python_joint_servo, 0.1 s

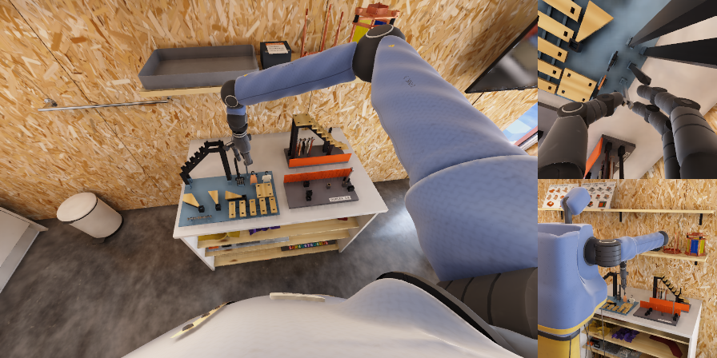R joints 94 17 -111 93 -68 -3 140, 800 11 150, 11 0 -99, 90 43 10, 17, tips 0 -18 175, 15 24 178, -15 18 176. Torso joints 786. Head -9 52. Camera 133 -15 835, 61 -9 -79, -15 -99 0
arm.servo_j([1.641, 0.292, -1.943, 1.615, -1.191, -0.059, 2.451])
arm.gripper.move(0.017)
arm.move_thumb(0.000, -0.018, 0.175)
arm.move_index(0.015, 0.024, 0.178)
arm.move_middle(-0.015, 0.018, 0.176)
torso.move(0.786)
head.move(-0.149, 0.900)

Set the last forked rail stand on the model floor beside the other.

arm.gripper.move(0.000)
arm.move_thumb(0.000, -0.009, 0.172)
arm.move_index(0.015, 0.025, 0.178)
arm.move_middle(-0.015, 0.010, 0.173)
head.move(-0.148, 0.900)
